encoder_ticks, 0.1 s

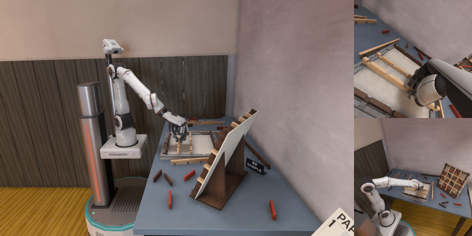R joints 44 -11 130 34 44 -85, 465 -224 64, 7 -1 -100, 100 -2 7, 4, tips 21 54 176, 33 80 177, 9 80 177, -14 60 80, -31 59 72. Torso joints 350. Base. Camera 504 -1375 554, -4 96 -29, 100 3 -3
2544,1923,3522,2436,2550,1081,4,21,54,176,33,80,177,9,80,177,-14,60,80,-31,59,72,350,0,0,2048

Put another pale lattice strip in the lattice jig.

2544,1923,3522,2436,2550,1080,0,23,79,167,31,69,173,8,69,171,-14,60,79,-31,59,72,350,0,0,2048
